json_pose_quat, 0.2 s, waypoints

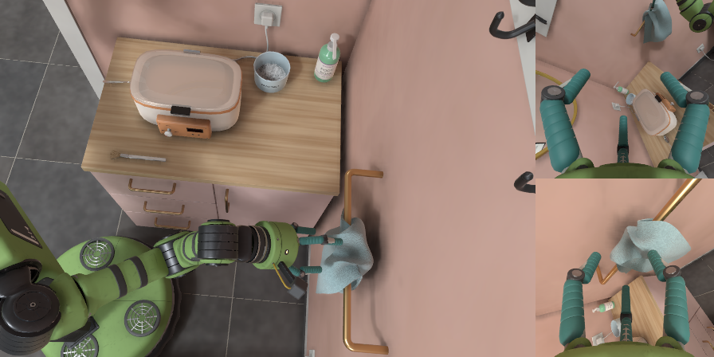R 549 -445 622, 71 -47 -53, -70 -57 -42, 74. L 361 220 821, 58 -77 -28, -80 -47 -38, 102. Camera 318 -477 1396, 29 25 -92, 76 -65 7
{"right": {"position": [0.549, -0.445, 0.622], "rotation": [0.017, 0.742, -0.462, 0.486], "gripper": 0.074}, "left": {"position": [0.361, 0.220, 0.821], "rotation": [0.154, 0.628, -0.493, 0.582], "gripper": 0.102}}

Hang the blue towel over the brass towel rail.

{"right": {"position": [0.518, -0.426, 0.646], "rotation": [0.026, 0.716, -0.464, 0.521], "gripper": 0.102}}
